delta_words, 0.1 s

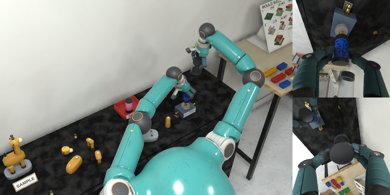R 278 1041 1438, -2 95 30, -32 -29 90, 46, tips 0 -32 145, 12 32 147, -12 32 147. L 220 1160 1340, 36 83 43, -78 0 63, 30, tips 0 24 145, 12 -24 147, -12 -23 146. Base. Camera 1299, 1 67 75, 100 -1 0

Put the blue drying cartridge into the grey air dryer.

R right 0 close 15t500526492i500478494m500479495 L left 1 down 10 near 2 tipnear 2 tipleft 1 close 15t500489496i500510497m500507498 B500500500
